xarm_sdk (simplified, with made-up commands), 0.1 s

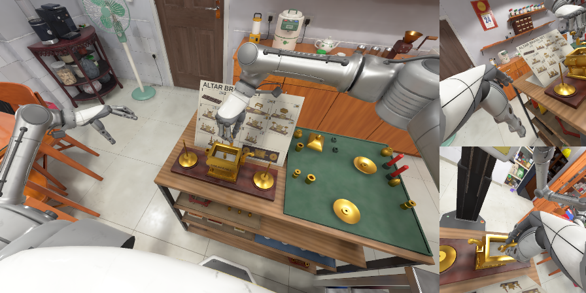R 523 110 214, -1 -1 -100, -86 51 0, 4, tips 17 38 134, 26 60 135, 7 57 135, -11 47 61. L 466 524 177, 25 -38 -89, -88 30 -37, 104, tips 9 10 133, 25 -112 135, 6 -113 135, -11 -113 131. Base. Camera 128 26 653, 60 19 -78, 30 -95 0
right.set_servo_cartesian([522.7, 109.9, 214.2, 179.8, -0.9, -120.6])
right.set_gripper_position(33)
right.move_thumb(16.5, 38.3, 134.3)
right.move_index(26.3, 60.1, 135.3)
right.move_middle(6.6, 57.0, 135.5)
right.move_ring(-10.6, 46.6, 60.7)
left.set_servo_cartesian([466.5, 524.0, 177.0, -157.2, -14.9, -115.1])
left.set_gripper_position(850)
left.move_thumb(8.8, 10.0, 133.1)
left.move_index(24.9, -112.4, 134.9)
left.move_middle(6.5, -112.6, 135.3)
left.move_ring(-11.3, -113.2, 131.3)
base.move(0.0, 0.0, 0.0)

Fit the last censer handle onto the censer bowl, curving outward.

right.set_servo_cartesian([516.3, 139.0, 214.2, 179.8, -1.0, -111.0])
right.set_gripper_position(0)
right.move_thumb(13.5, 48.3, 131.3)
right.move_index(24.2, 53.2, 132.8)
right.move_middle(6.4, 53.3, 133.7)
right.move_ring(-10.6, 46.7, 60.9)
left.set_servo_cartesian([466.5, 524.1, 177.1, -157.2, -14.9, -115.1])
